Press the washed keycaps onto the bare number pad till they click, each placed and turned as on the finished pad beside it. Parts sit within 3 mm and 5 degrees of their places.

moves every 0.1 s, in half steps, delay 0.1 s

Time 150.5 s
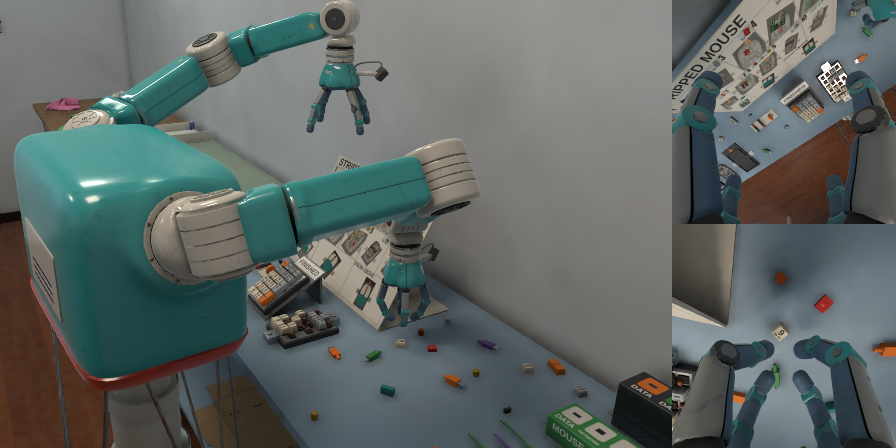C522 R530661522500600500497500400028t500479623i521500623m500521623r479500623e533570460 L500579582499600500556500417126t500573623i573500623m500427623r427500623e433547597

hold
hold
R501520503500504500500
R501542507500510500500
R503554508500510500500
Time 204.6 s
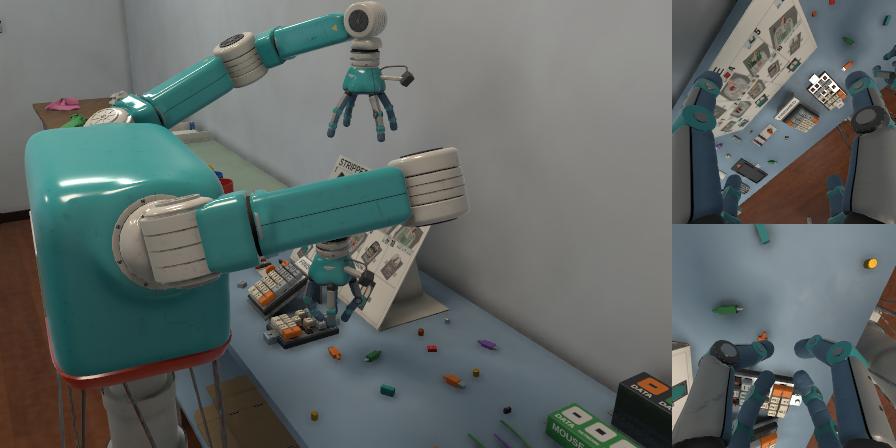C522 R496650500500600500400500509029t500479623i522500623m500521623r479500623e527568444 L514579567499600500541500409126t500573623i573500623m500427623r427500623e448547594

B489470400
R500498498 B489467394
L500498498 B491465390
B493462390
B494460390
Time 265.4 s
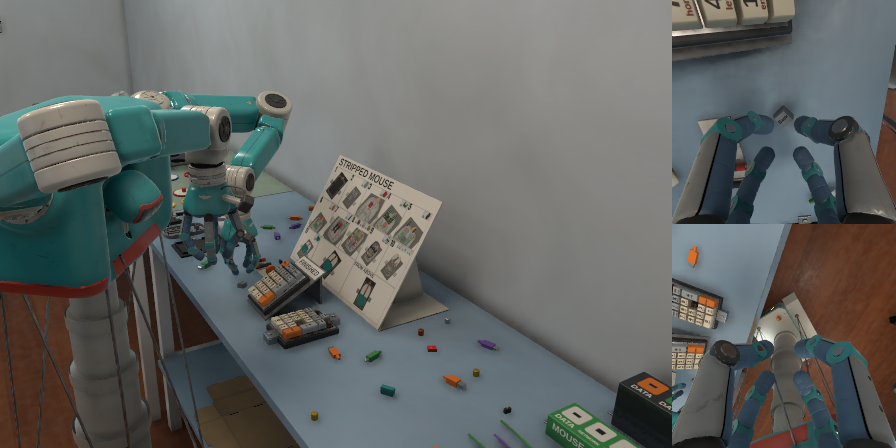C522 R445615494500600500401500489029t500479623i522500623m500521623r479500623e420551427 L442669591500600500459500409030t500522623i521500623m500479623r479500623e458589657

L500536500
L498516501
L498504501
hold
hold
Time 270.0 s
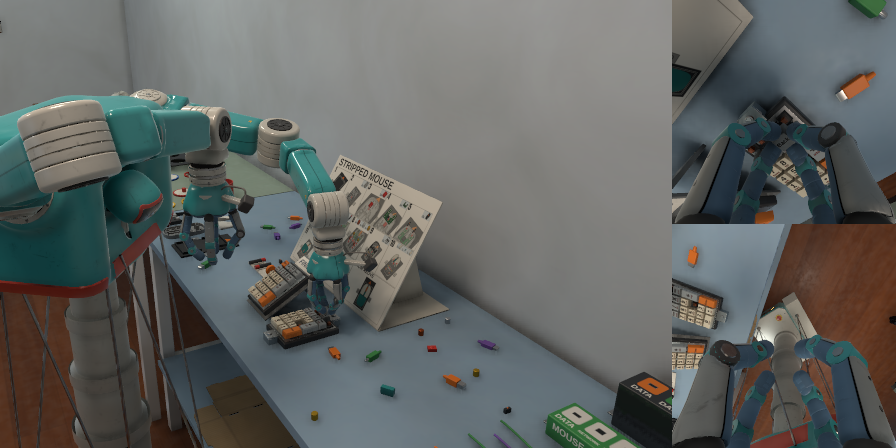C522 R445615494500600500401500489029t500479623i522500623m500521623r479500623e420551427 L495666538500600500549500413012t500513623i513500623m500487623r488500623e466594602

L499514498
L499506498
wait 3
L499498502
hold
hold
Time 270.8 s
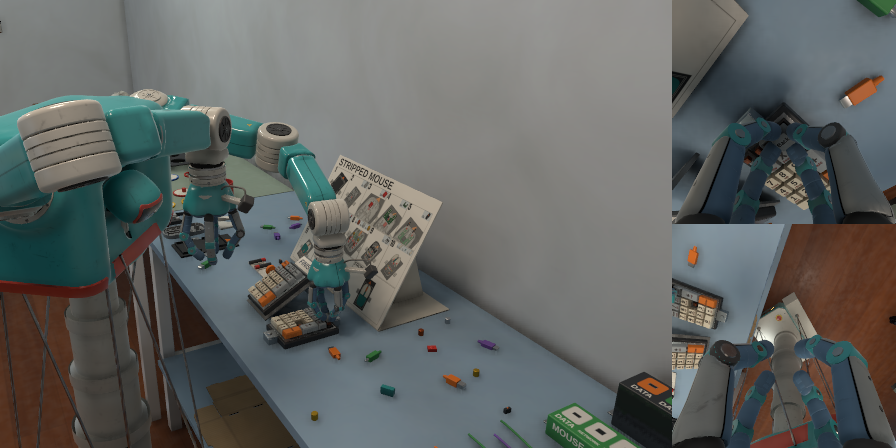C522 R445615494500600500401500489029t500479623i522500623m500521623r479500623e420551427 L495669538500600500548500413012t500513623i513500623m500487623r488500623e465596601

L498496501
hold
Lt500495497i494501497m500508496r508501496
Lt500498499i498500499m500503499r503500499
Lt500501500i501500500m500499500r499500500
Lt500502500i502500500m500498500r498500500
Lt500503500i503500500m500497500r497500500
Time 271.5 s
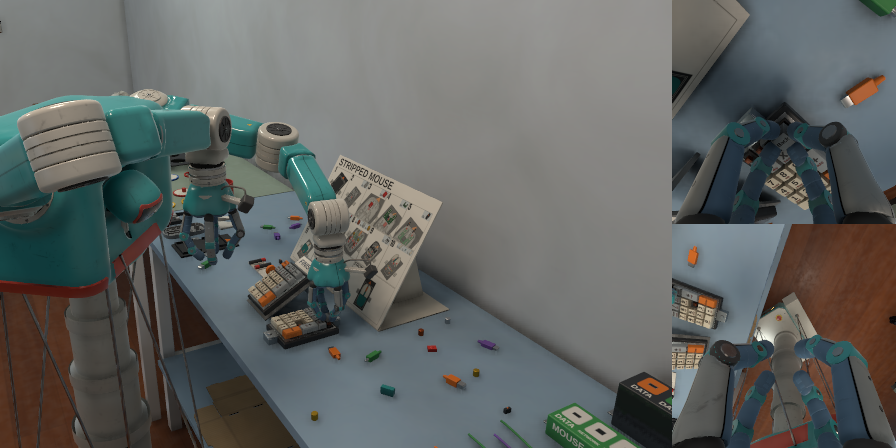C522 R445615494500600500401500489029t500479623i522500623m500521623r479500623e420551427 L495669538500600500549500413014t500514623i514500623m500486624r486500624e465596602

Lt500504500i504500500m500496500r496500500
Lt500505500i505500500m500495500r494500500
hold
hold
hold
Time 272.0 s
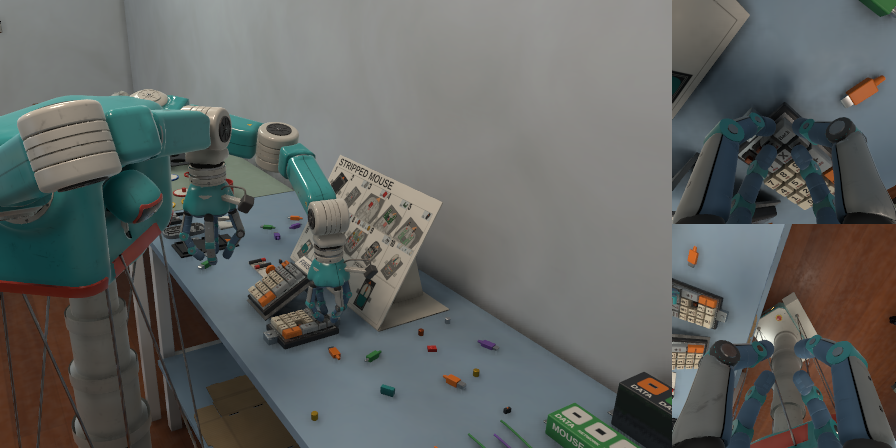C522 R445615494500600500401500489029t500479623i522500623m500521623r479500623e420551427 L495669538500600500549500413025t500519623i519500623m500481623r481500623e465596602

hold
hold
L498490501500494500500t500495500i496500500m500506500r506500500
L498484501500492500500
L498486501498494501500t500495500i496500500
L498492501t500495500i495500500m500506499r506500499
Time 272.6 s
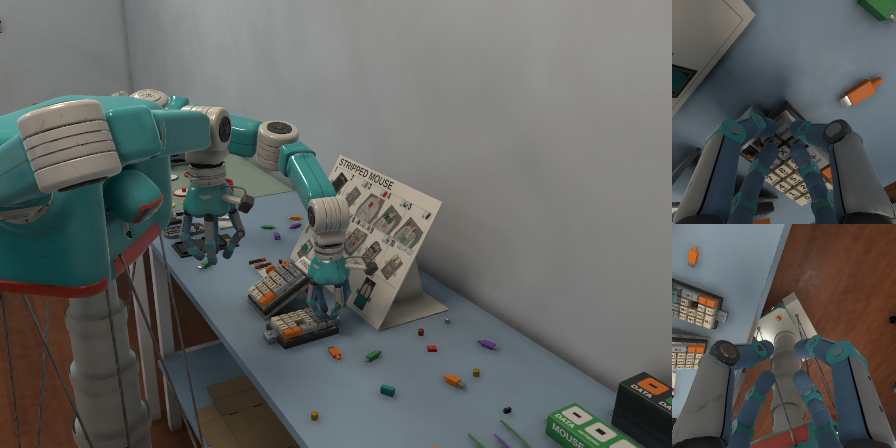C522 R445615494500600500401500489029t500479623i522500623m500521623r479500623e420551427 L495667538500600500552500414018t500516623i517500623m500484624r484500624e465595602

L498496501500500500500t500495500i495500500m500506499r506500499
Lt500495500i495500500m500505500r506500500
L498502501i495500500
L498508501t500497499i495500498m500505498r505500498
L498510501t500488493i482500490m500518489r517500489
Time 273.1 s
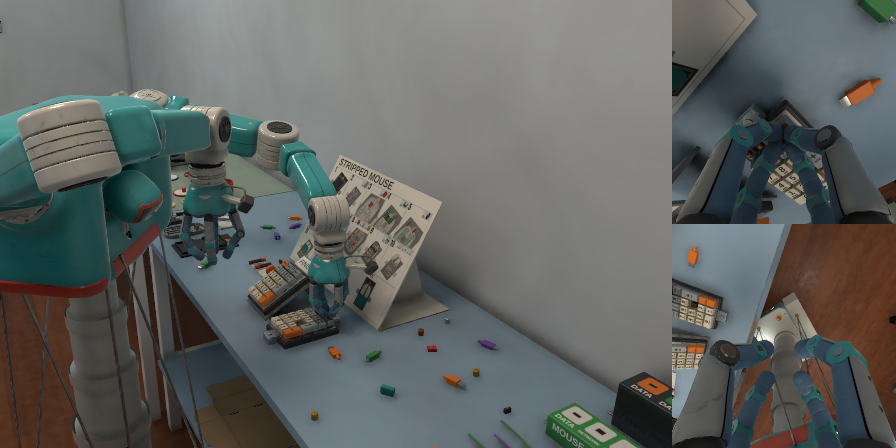C522 R445615494500600500401500489029t500479623i522500623m500521623r479500623e420551427 L495668538500600500552500415005t500509623i511500623m500491623r491500623e465595602

L498508501t500499500i498500500m500501500r501500500
L498504501500504500500t500501501m500498501r498500501
L500502500500508500500
L500508500
L498514501
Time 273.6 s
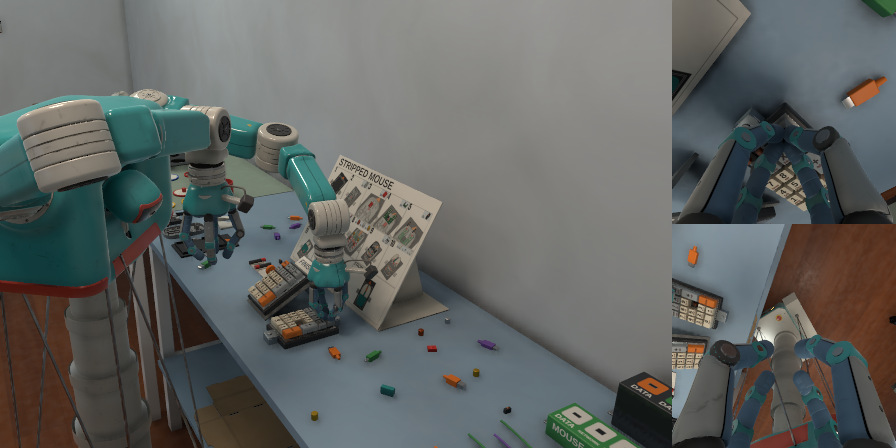C522 R445615494500600500401500489029t500479623i522500623m500521623r479500623e420551427 L495669538500600500549500413004t500509623i509500623m500491623r492500622e465596602

L498520501r499500501
L499524502
L499524502r499500502
hold
Lt500501501m500500501
Lr498500503
L499520502t500506501i504500501m500495501r493500503
L499500504t500515500i514500500m500485500r483500502
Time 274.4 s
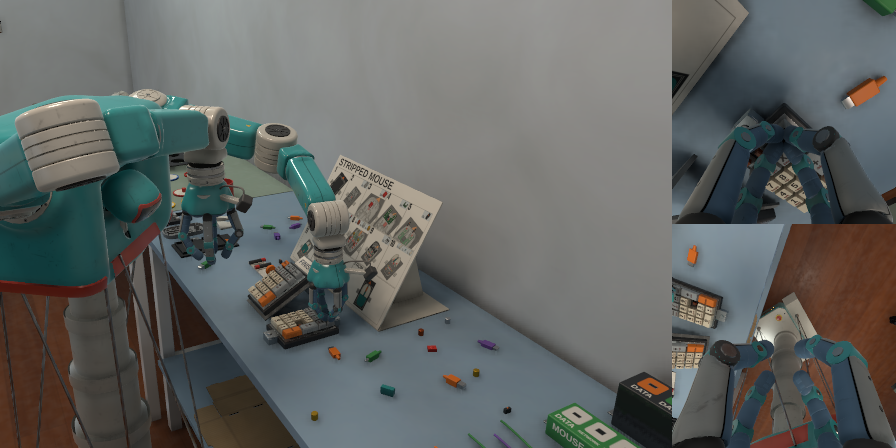C522 R445615494500600500401500489029t500479623i522500623m500521623r479500623e420551427 L495670538500600499549499413004t500508623i509500623m500491623r492500622e465597601

L497472511t500518500i516500500m500483500r480500503
L490436530500502500500t500510500i511500500m500482501r481500502
L482414551t500502500i504500500m500494500r495500500
L481414568500504500500t500497500m500501500r502500499
L480424575i499500500r505500499
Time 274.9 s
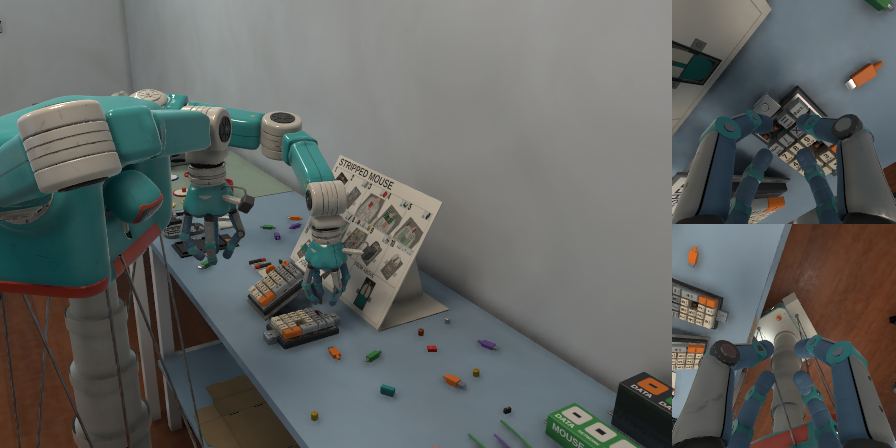C522 R445615494500600500401500489029t500479623i522500623m500521623r479500623e420551427 L493659545500600500548500412036t500524623i523500623m500475623r474500624e468590611

L477436584500502500500
L473448591500504500500i499500500
L472454596
L474458595501502502500
L477458597502504501500
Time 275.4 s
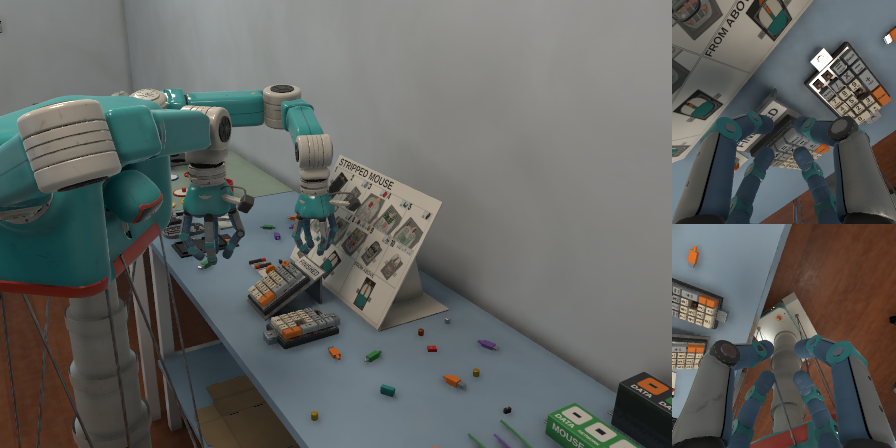C522 R445615494500600500401500489029t500479623i522500623m500521623r479500623e420551427 L487642568501600499545499411030t500521623i522500623m500478623r478500623e466579637

L477458597
L477458599500502500500e452466585
L477458599500504500500
L480458600
L484458601501502502500
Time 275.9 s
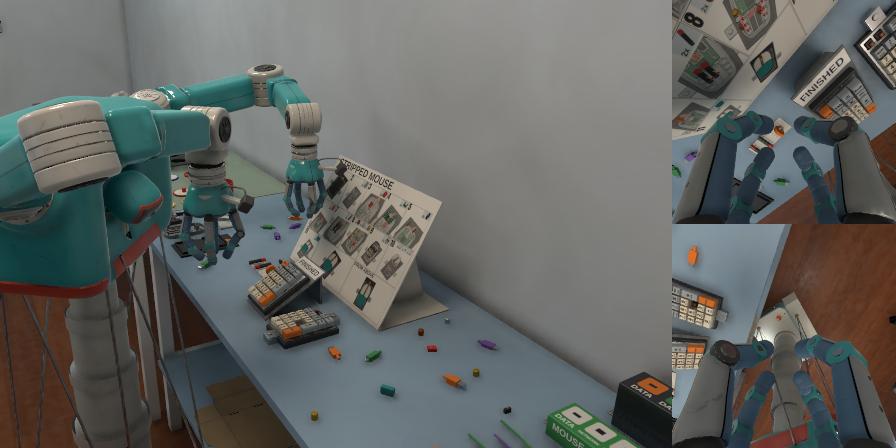C522 R445615494500600500401500489029t500479623i522500623m500521623r479500623e420551427 L481631596501600500543500410029t500521623i521500623m500478623r478500623e453570663

L488456601501504502500
L492454600
L495456602500502500500
L499456602500502500500
L505458601502504499500
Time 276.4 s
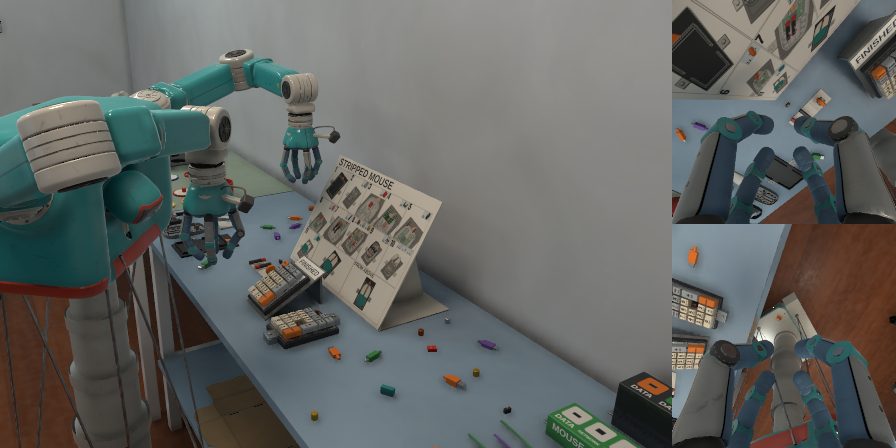C522 R445615494500600500401500489029t500479623i522500623m500521623r479500623e420551427 L478619624500600499540499408029t500521623i521500623m500478623r479500623e433564681

L509460600
L511478601500502500500
L513500599500504500500
L515530594
L519554584502504499500
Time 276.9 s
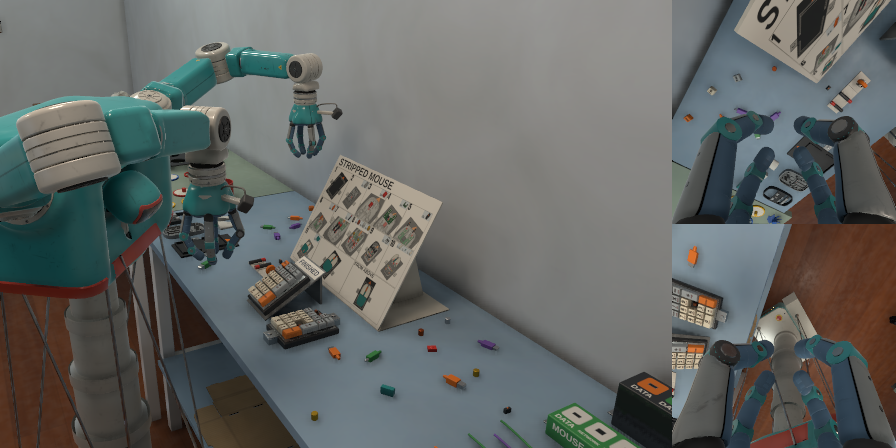C522 R445615494500600500401500489029t500479623i522500623m500521623r479500623e420551427 L480613652500600499537499407029t500521623i521500623m500478623r479500623e418561688

L515572571
L513584559502502499500e499512504
L510594547500504500500e511516501
L508600535e516522499
L507604529500502500500
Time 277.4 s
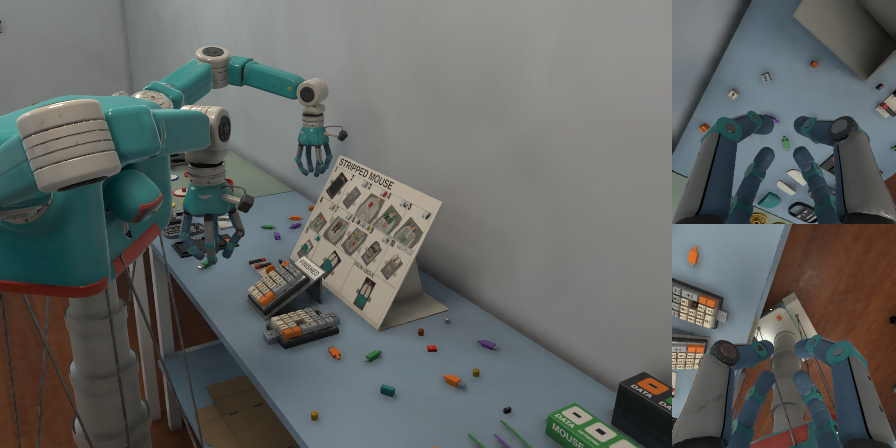C522 R445614494500600500401500489029t500479623i522500623m500521623r479500623e420551427 L485634670500600500534500406029t500521623i521500623m500478623r479500623e417564690

L506600527501504498500
L504584522
L502562514
L500534508500500500500
L499508502
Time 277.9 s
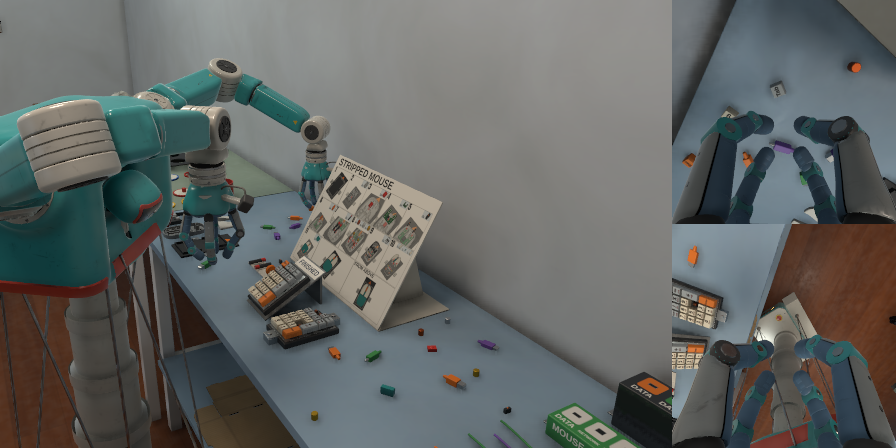C522 R445615494500600500401500489029t500479623i522500623m500521623r479500623e420551427 L486659677500600500533500405029t500521623i521500623m500478623r479500623e422573689

hold
hold
hold
hold
L512516499500522500500
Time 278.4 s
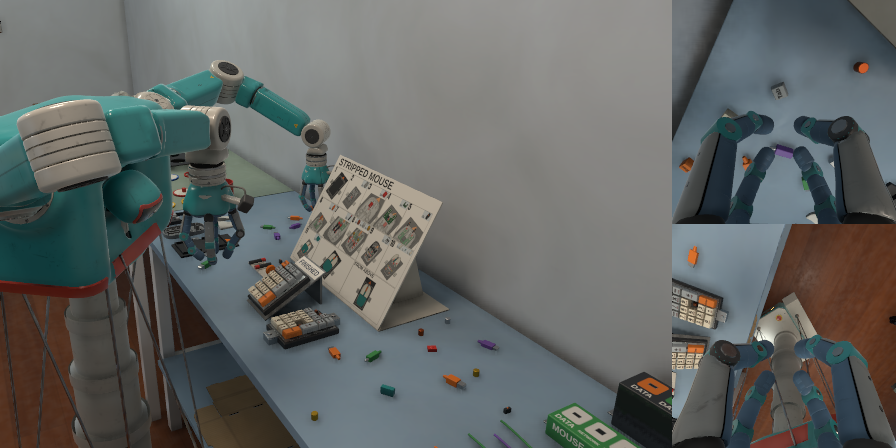C522 R445615494500600500401500489029t500479623i522500623m500521623r479500623e420551427 L486661677500600500532500405029t500521623i521500623m500478623r479500623e423574689

L522536496500546500500
L524550495500554500500
L522556496500552500500
L513548496502532499500
L504536499502512499500
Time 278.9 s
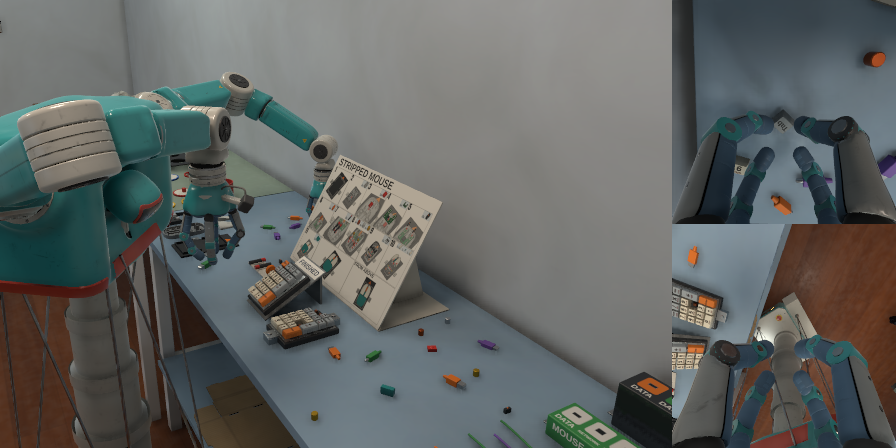C522 R445615494500600500401500489029t500479623i522500623m500521623r479500623e420551427 L492673676499600500493500400029t500521623i521500623m500478623r479500623e429581686

L500516500499502498500
L498504501
hold
hold
L499496498t500495500i495500500m500504500r506500500
L499496496
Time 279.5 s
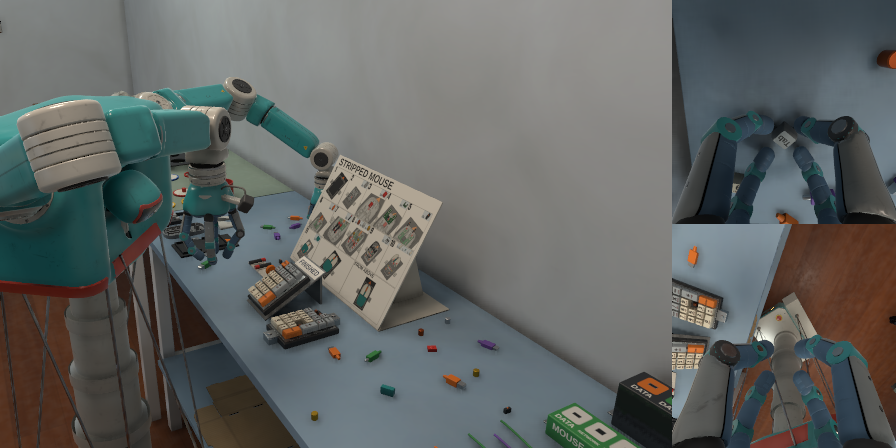C522 R445615494500600500401500489029t500479623i522500623m500521623r479500623e420551427 L492676676500600500491500400029t500521623i521500623m500478623r479500623e431584685

Lt500495500i495500500m500504500r506500500
L500498500t500495500i495500500m500505500r506500499
L500498500t500495500i495500500r506500499
Lt500495500i495500500m500505500r506500500
Lt500495500i495500500m500505500r505500500
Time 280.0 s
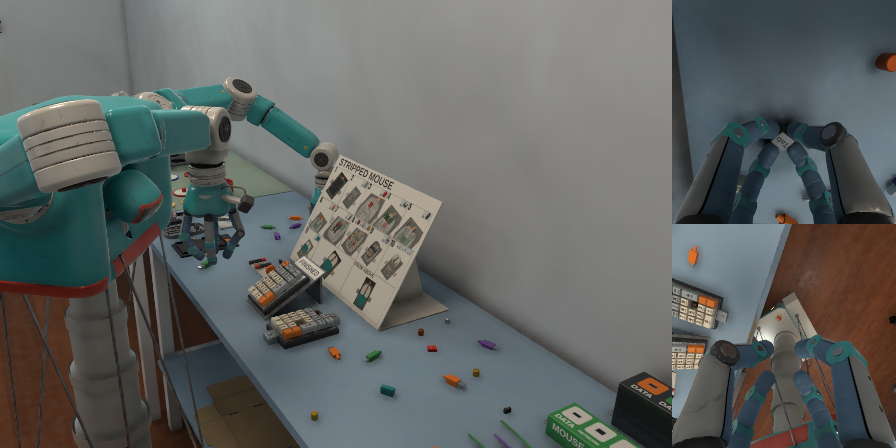C522 R445615494500600500401500489029t500479623i522500623m500521623r479500623e420551427 L492676676500600500491500400015t500513623i515500623m500484623r487500623e431584685

Lt500500499i500500499m500505500r500500499
Lt500496498i494500497m500505498r506500497
Lt500493496i489500494m500509495r511500494
Lt500492496i488500494m500509494
hold
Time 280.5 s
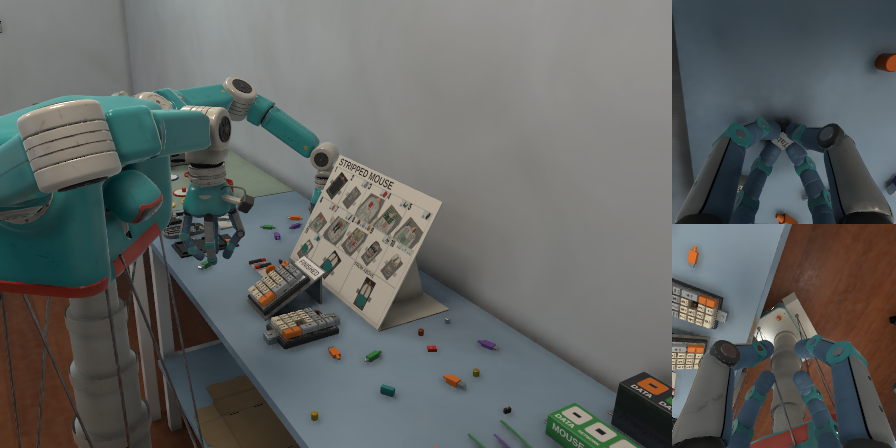C522 R445615494500600500401500489029t500479623i522500623m500521623r479500623e420551427 L492676676500600500491500400011t500512623i513500623m500487623r488500623e431584685

L497482505
L495450512500502500500
L494418514500506500500
L491394513500510500500
L490382509500514500500
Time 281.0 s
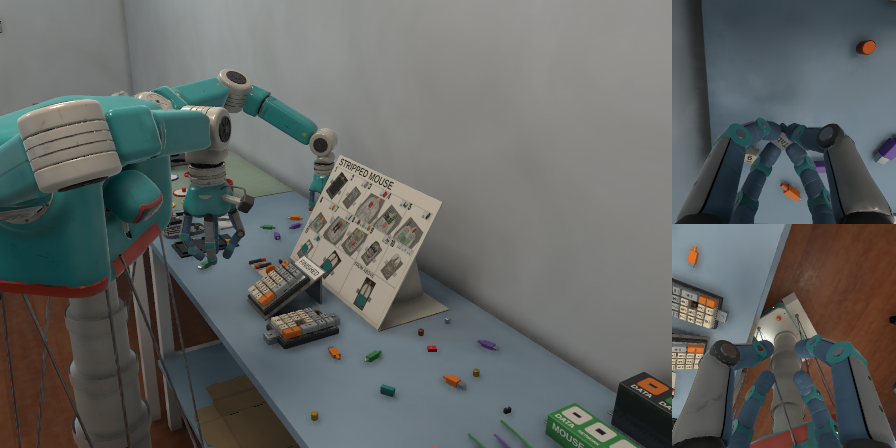C522 R445615494500600500401500489029t500479623i522500623m500521623r479500623e420551427 L491664678500600500488500401011t500511623i513500623m500487622r488500623e428579687

L491382505500514500500
L490386501500514500500
L489386499500516500500
L486394489501516502500
L480406475501514502500
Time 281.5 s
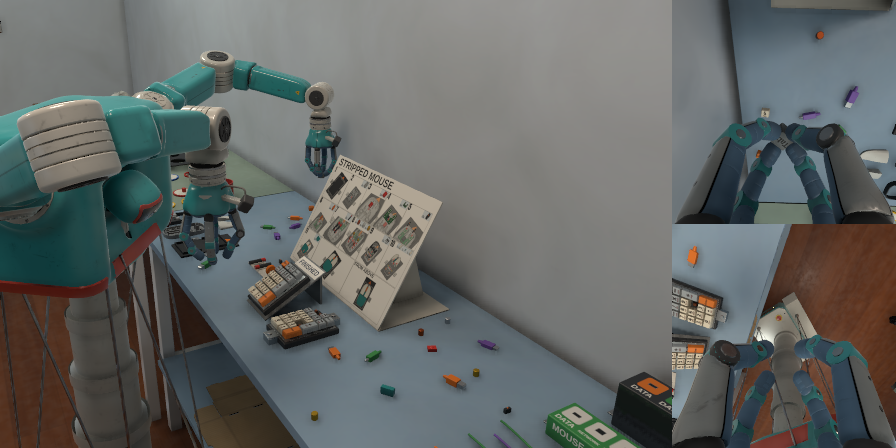C522 R445615494500600500401500489029t500479623i522500623m500521623r479500623e420551427 L489632678501600500473500404011t500511623i513500623m500487622r488500623e419567690

L466428456500514500500
L448458432500514500500
L438484416500514500500
L436502412498516501500
L440512411498516501500
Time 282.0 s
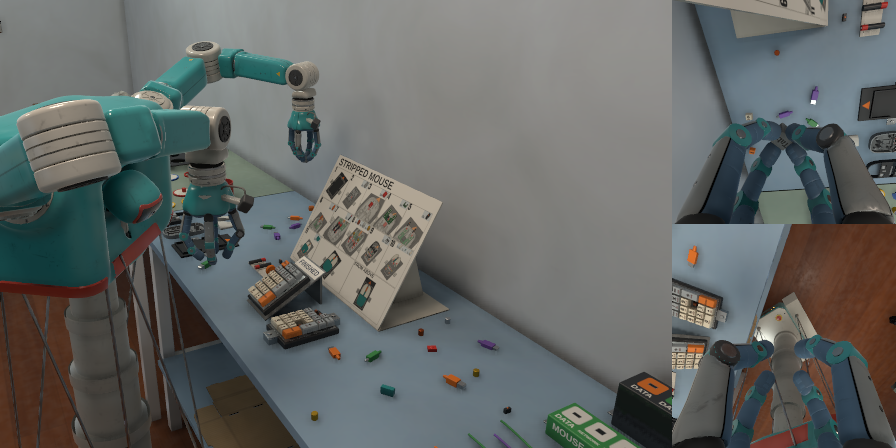C522 R445615494500600500401500489029t500479623i522500623m500521623r479500623e420551427 L477620662501600501460501408011t500511623i513500623m500487622r488500623e411561691

L442520409498514501500
L445524406501514502500
L450526402500514500500i490501495m500508496r511501494e536504489
L460528399498514501500
L466526393498516501500
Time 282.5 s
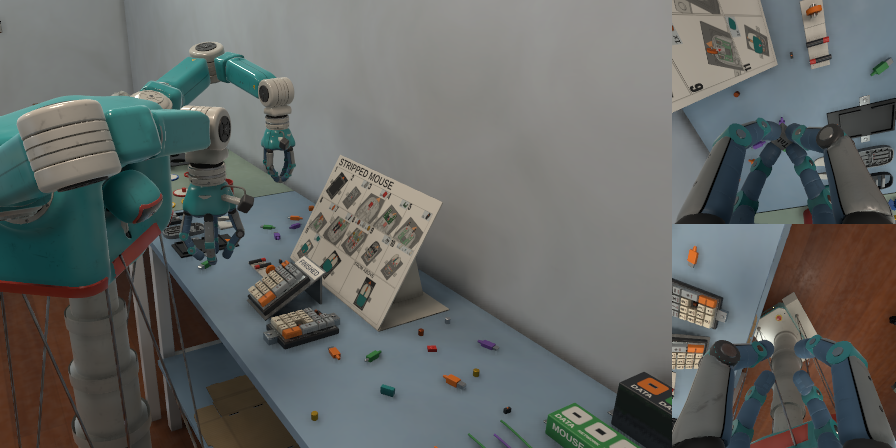C522 R445615494500600500401500489029t500479623i522500623m500521623r479500623e420551427 L462626636501600500448501415011t500511623i513500623m500487622r489500623e414561690

L476526390498516501500
L490526388500514500500
L502524389500514500500
L516522391500516500500i490501495r510501495e605534417
L528520398498516501500e590526409
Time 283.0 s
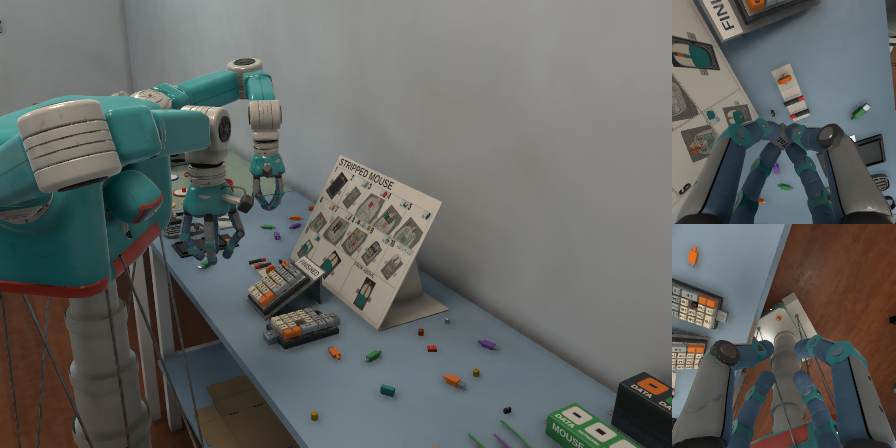C522 R445615494500600500401500489029t500479623i522500623m500521623r479500623e420551427 L459634605500600500436500423011t500511623i513500623m500487622r489500623e440569677

L536518402498514501500
L541516405499514498500
L545518407500516500500
L550516410500516500500
L552516414499514498500i490501495r510501495
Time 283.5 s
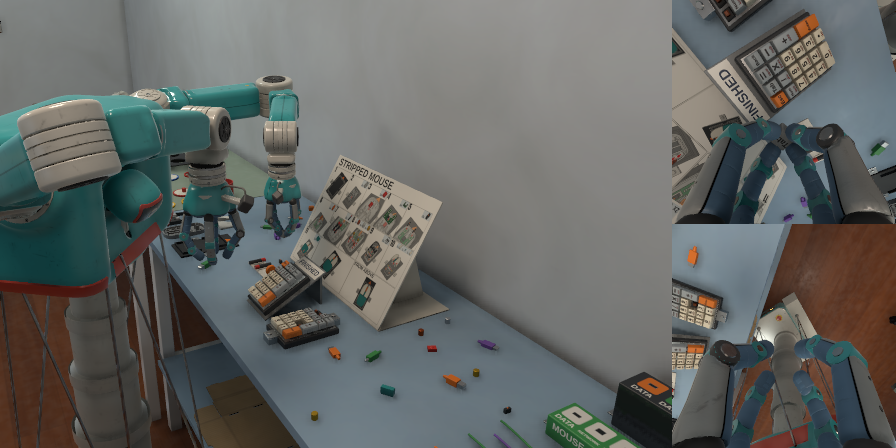C522 R445615494500600500401500489029t500479623i522500623m500521623r479500623e420550427 L471640578499600501425500434011t500511623i513500623m500487622r489500623e461576652

L552520416498514499500i490501495r510501495
L552528416498514499500i490501495r510501495
L548540423499516498500i490501495r510501495
L544556431499516498500i490501495r510501495
L536562446499512498500i490501495r510501495
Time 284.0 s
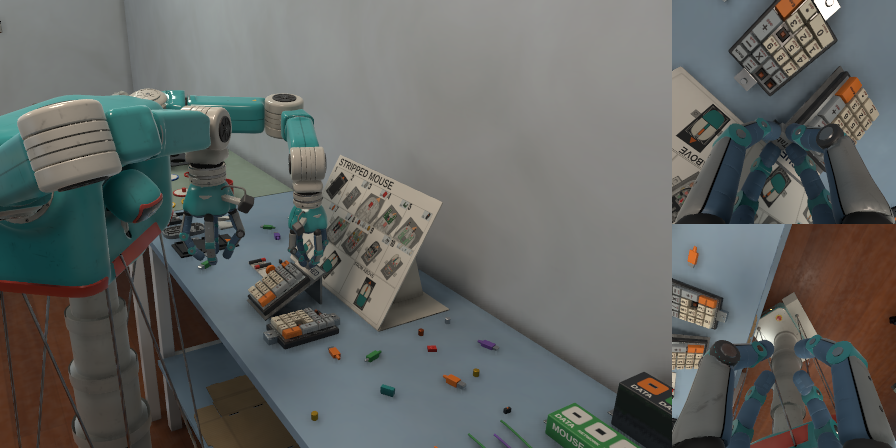C522 R445615494500600500401500489029t500479623i522500623m500521623r479500623e420550427 L485649555500600500416500445011t500511623i513500623m500487622r489500623e468584627

L527558463499510498500i490502495r510502495
L515540479i490502495r510502495
L506516492500502500500i490502495r510502495
L500500500i490502495r510502495
Li490502495r510502495
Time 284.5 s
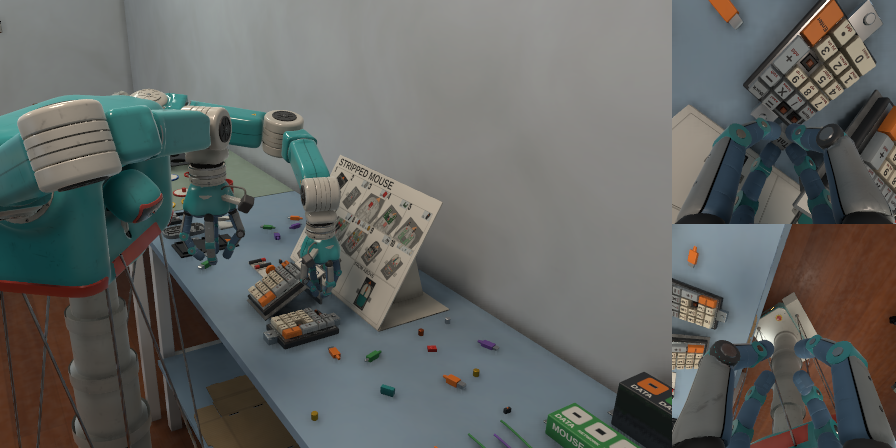C522 R445615494500600500401500489029t500479623i522500623m500521623r479500623e420550427 L490660548500600500413500450011t500511623i513500623m500487622r489500623e468592615

Li490502495r510502495
L498506499i490502495r510502495
L496520495i490502495r510502495
L496526495i490502495r510502495
L494526495t500493496i490502495r510502495
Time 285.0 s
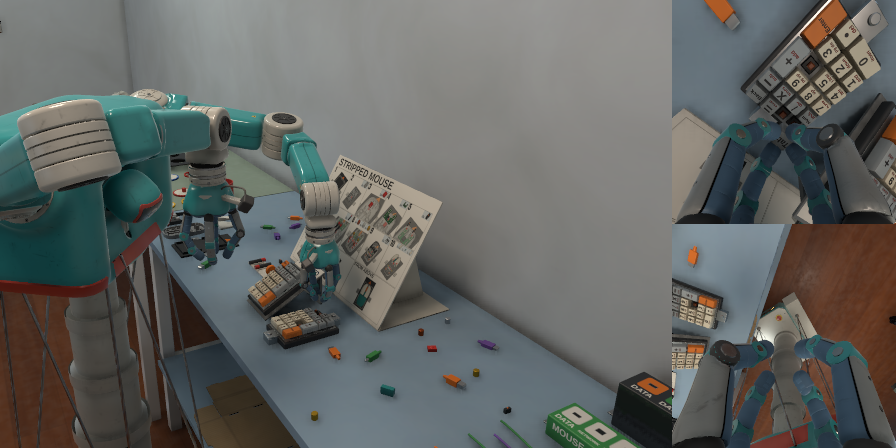C522 R445615494500600500401500489029t500479623i522500623m500521623r479500623e420550427 L490664547500600500413500450011t500511623i513500623m500487622r489500623e467593614

L497522497i490502495r510502494
L498518499499500498500i490502495r510502494
L498512501i490502495r510502494
Li490502495r510502495
Li490502495r510502495
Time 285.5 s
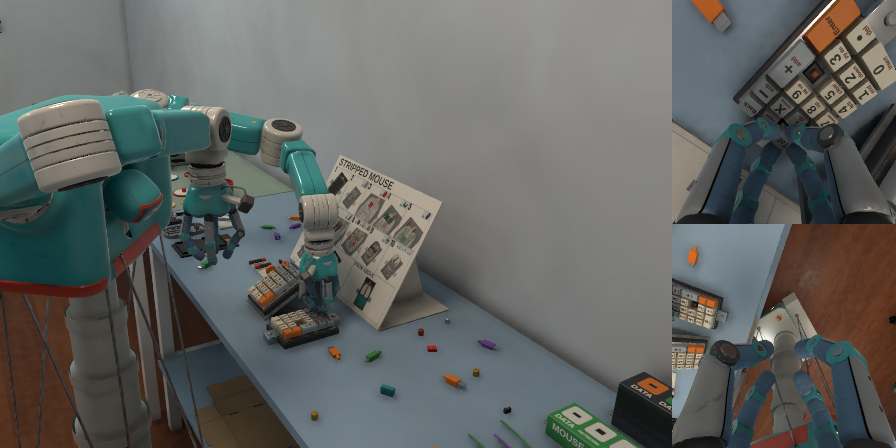C522 R445615494500600500401500489029t500479623i522500623m500521623r479500623e420551427 L490669547500600500413500450011t500511623i513500623m500487623r489500622e467596613

Li490502495r510502495
Li490502495r510502495
Li490502495r510502495
L499496498i490502495r510502495
Li490502495r510502495
L498498499i490502495r510502495
Li490502495r510502495
Li490502495r510502495
Li490502495r510502495
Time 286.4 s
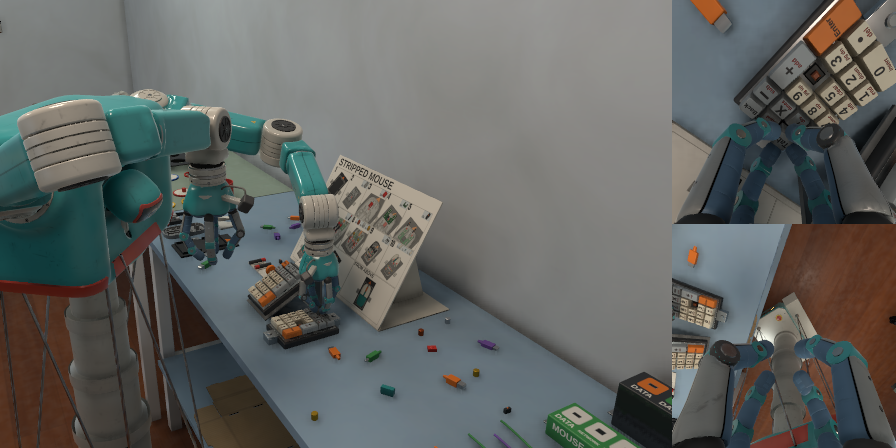C522 R445615494500600500401500489029t500479623i522500623m500521623r479500623e420551427 L490669546500600500413500450011t500511623i513500623m500487623r489500623e467596613

Lt500496498i495501498m500504498r505501498
L498496501t500499500i499500500m500501500r501500500
Lt500502500i502500500m500499500r499500500
Lt500503500i503500500m500497500r497500500
Lt500504499i504500499m500496499r496500499
Lt500506500i505500500m500494500r494500500
Lm500496500r494500500
Lt500504500
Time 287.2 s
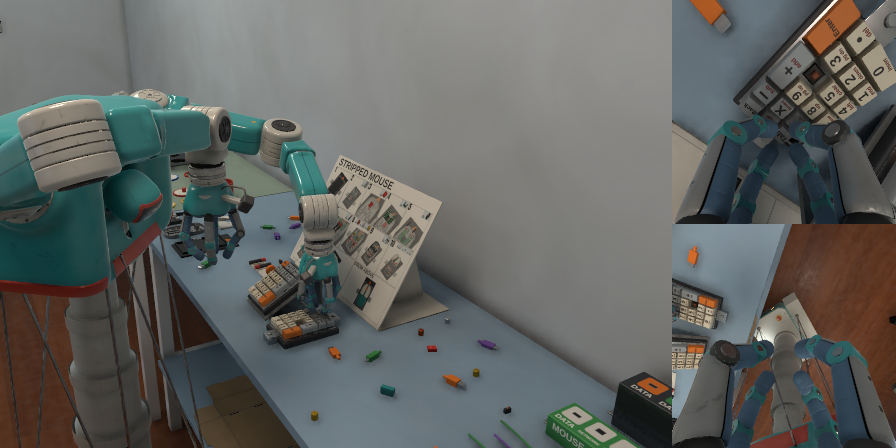C522 R445615494500600500401500489029t500479623i522500623m500521623r479500623e420551427 L490669546500600500413500450020t500516623i517500623m500482622r484500623e467596613

Lt500502500
hold
hold
hold
L500490500500508500500t500495500i494500499m500504500r504500500
L501484502500514500500
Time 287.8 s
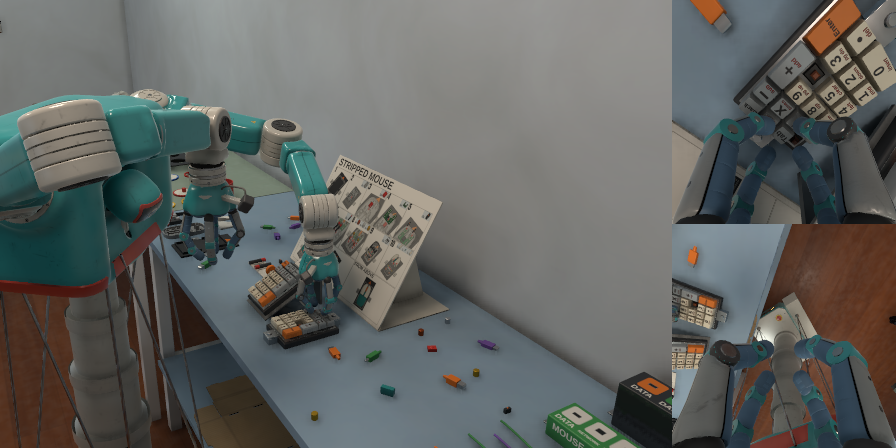C522 R445615494500600500401500489029t500479623i522500623m500521623r479500623e420551427 L490669546500600500413500451026t500520623i520500623m500480623r480500623e467596613

Lt500495500i495500500r504500500
L498494501t500495500i496500500m500504500r505500500
Lt500495500i496500500m500504500r505500500
Lt500495500i495500500m500504500r505500500
L498502501t500496500i495500500m500504500r505500500
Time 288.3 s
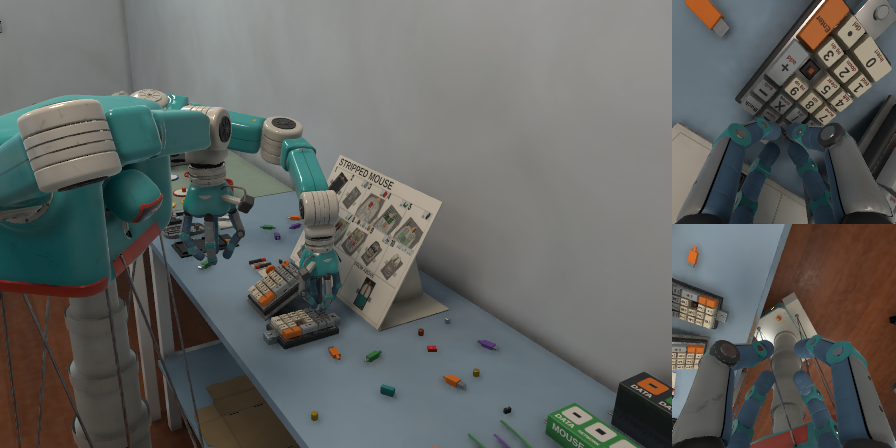C522 R445615494500600500401500489029t500479623i522500623m500521623r479500623e420551427 L490667547500600500410500456012t500512623i513500623m500486623r487500623e467595613

L498508501i497500500m500504500r504500500
L498510501t500498499i496500498m500503499r504500498
L500506500t500490494i485500491m500514492r515500491
L498502501500494500500t500500501i499500500m500502500r501500500
L498502501500488500500t500501501i502500501
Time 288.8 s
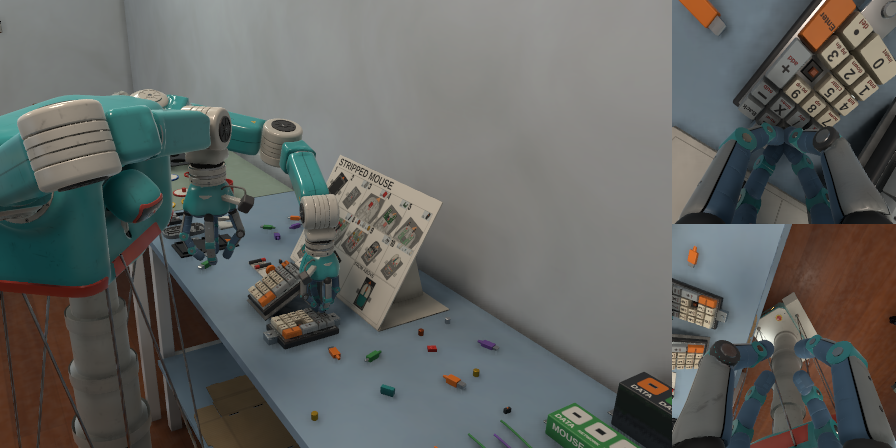C522 R445615494500600500401500489029t500479623i522500623m500521623r479500623e420551427 L490669547500600500411500455001t500507622i506500621m500492621r493500621e467596613

L498508501500490500500
L498516501m500500501
L498524501i502500501
L498528501i502500502
L498528501m500499502
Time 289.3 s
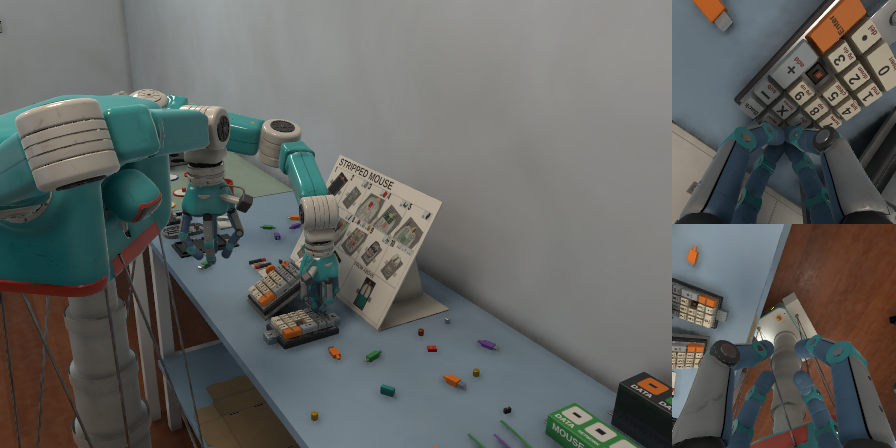C522 R445614494500600500401500489029t500479623i522500623m500521623r479500623e420550427 L490670547501600500413501450003t500509623i507500622m500492622r491500623e466597612

hold
Li503500503
Lm500499503
L498522501t500506500i509500503m500494503r495500500
L496500501t500515500i519500503m500484503r486500500
L494468502501498502500i522500503m500481503r488500500
L487428512500492500500t500513501i519500502m500484501
L477402528500488500500t500503500i505500499m500496499
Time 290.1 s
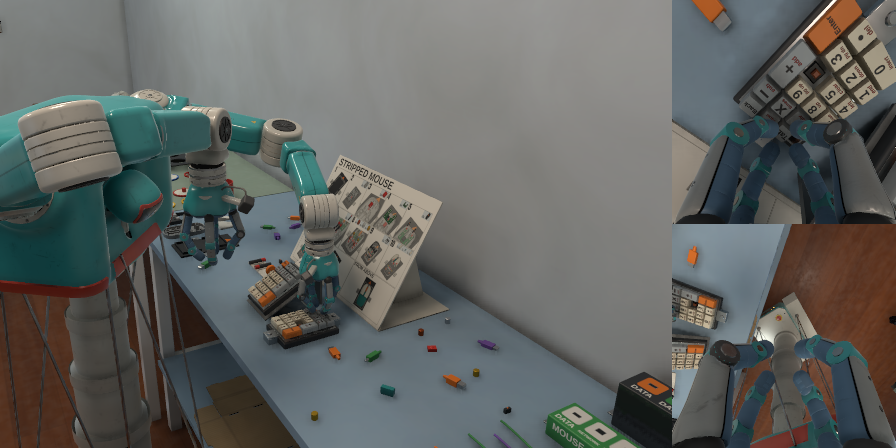C522 R446615494500600500401500489029t500479623i522500623m500521623r479500623e420551427 L490668547500600500413500450025t500520623i520500624m500482624r482500623e467595613

L470404546500486500500t500499500i497500498m500502498r499500500
L465418558500484500500i494500499m500503499
L456440571500484500500t500498500
L448464584500486500500
L444482592501486502500
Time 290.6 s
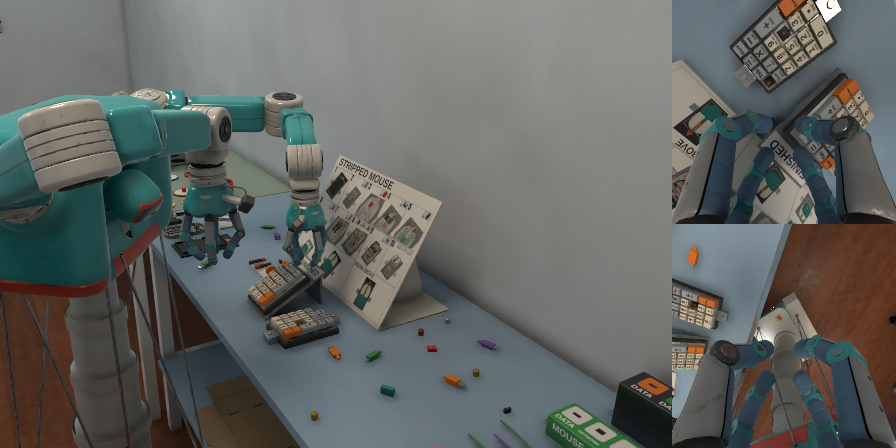C522 R446615494500600500401500489029t500479623i522500623m500521623r479500623e420550427 L481645560501600500421501439030t500522623i522500623m500478623r479500623e467582631

L444490592501484502500
L446494591501484502500
L446496593500486500500e456482592
L447498597500486500500e444480594
L452496598501486502500e436478588
